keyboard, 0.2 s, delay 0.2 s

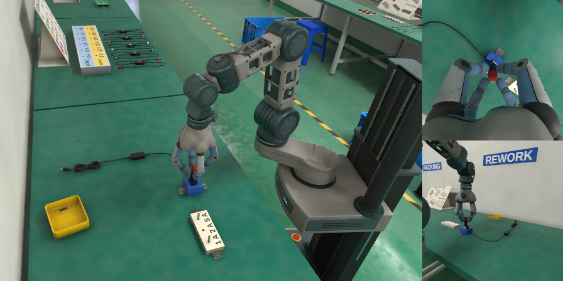R 9 655 761, 0 100 0, 28 0 -96, 29, tips 0 -24 157, 24 0 157, 0 24 157, -24 0 157. Base. Camera 1543, 5 58 81, 100 -9 0

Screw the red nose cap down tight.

> r1 q26 x5 thumb 0 4 0 index -4 0 0 middle 0 -5 0 ring 5 0 0
